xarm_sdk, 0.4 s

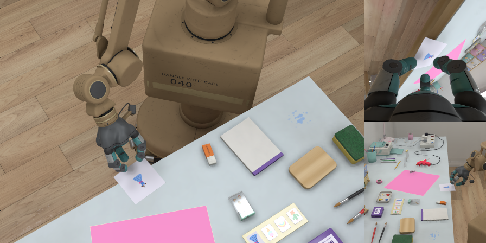R 521 -126 43, 42 49 -76, 49 59 64, 38, tips 0 -30 120, 25 15 120, -25 15 120. Camera 1127 117 1360, -49 -8 -87, -21 98 3
arm.set_servo_cartesian([521.0, -125.8, 43.2, 139.9, 0.1, 140.0])
arm.set_gripper_position(241)
arm.move_thumb(0.0, -29.6, 120.1)
arm.move_index(25.2, 14.5, 119.8)
arm.move_middle(-25.2, 14.6, 119.9)

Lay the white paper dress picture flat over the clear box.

arm.set_servo_cartesian([529.0, -118.4, 9.2, 139.8, -0.4, 140.1])
arm.set_gripper_position(243)
arm.move_thumb(0.0, -29.4, 120.0)
arm.move_index(25.6, 14.4, 120.0)
arm.move_middle(-25.6, 14.4, 120.0)
